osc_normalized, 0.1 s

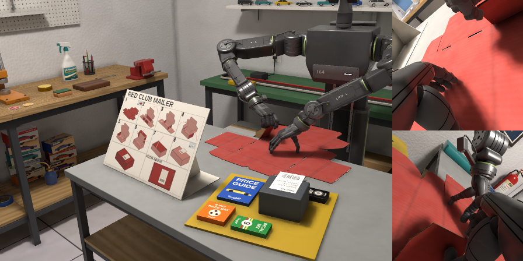R 407 -166 54, 13 27 -95, 42 86 30, 26, tips 13 13 90, 13 66 91, 5 36 62, -8 34 56, -18 32 50. L 487 -73 13, 1 -3 -100, -40 92 -3, 81, tips 13 10 102, 18 -89 104, 3 -90 105, -10 -90 102, -24 -88 86. Base. Camera 1831 448 645, -77 -53 -36, -56 83 -4

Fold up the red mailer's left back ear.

[0.007, 0.040, -0.058, -0.021, 0.016, -0.012, 0.38, 0.000, 0.000, 0.000, 0.000, 0.000, 0.000, 0.000, 0.000, 0.000, 0.000, 0.000, 0.000, 0.000, 0.000, 0.000, 0.000, 0.000, 0.000, 0.000, 0.000, 0.000, -0.78, 0.000, 0.000, 0.000, 0.000, 0.000, 0.000, 0.000, 0.000, 0.000, 0.000, 0.000, 0.000, 0.000, 0.000, 0.000, 0.000, 0.000, 0.000]
